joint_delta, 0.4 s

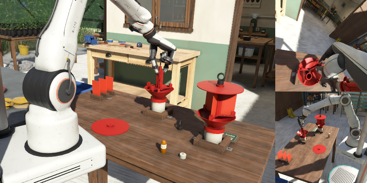R joints -24 19 95 -48 46 45, 697 202 1095, 1 -4 -100, 98 -20 2, 6, tips 24 48 176, 23 86 177, 9 64 89, -14 60 80, -31 59 72. Torso joints 577. Base. Camera -193 -709 1392, 60 74 -31, 78 -62 4

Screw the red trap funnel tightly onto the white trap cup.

R446595362345825718494t502534486i505469486m500500500r499500500l501500500 B500500500
